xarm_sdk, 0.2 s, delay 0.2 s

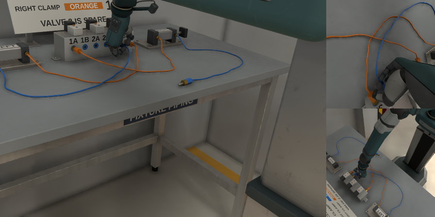R 664 -179 33, 41 -63 -66, -3 71 -70, 1, tips 18 31 106, 19 52 108, 6 43 74. Camera -226 462 358, 66 -62 -43, -65 -76 9
arm.set_servo_cartesian([664.1, -178.8, 32.9, -133.2, 16.2, -161.3])
arm.set_gripper_position(12)
arm.move_thumb(17.5, 31.3, 106.0)
arm.move_index(19.0, 52.1, 108.1)
arm.move_middle(6.1, 43.2, 74.1)

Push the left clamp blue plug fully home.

arm.set_servo_cartesian([664.2, -179.0, 33.1, -133.1, 16.2, -161.3])
arm.set_gripper_position(0)
arm.move_thumb(18.0, 36.9, 105.0)
arm.move_index(19.9, 46.5, 105.8)
arm.move_middle(6.2, 43.8, 73.9)
